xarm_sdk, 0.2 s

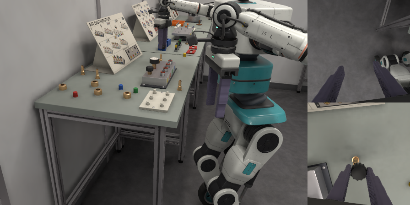R 275 -571 961, 0 -1 -100, -67 -74 0, 35. L 299 400 1028, 0 0 -100, 0 -100 0, 68. Base. Camera 595 1098 1390, -15 -89 -43, -99 15 2
right.set_servo_cartesian([275.4, -570.5, 960.9, 179.8, -0.4, -42.3])
right.set_gripper_position(234)
left.set_servo_cartesian([299.5, 400.4, 1028.4, 179.9, -0.2, 0.0])
left.set_gripper_position(450)
base.move(0.0, 0.0, 0.0)

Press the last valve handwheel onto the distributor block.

right.set_servo_cartesian([292.3, -521.6, 973.3, 180.1, 0.0, -42.2])
right.set_gripper_position(162)
left.set_servo_cartesian([299.4, 400.3, 1028.3, 179.9, -0.2, 0.0])
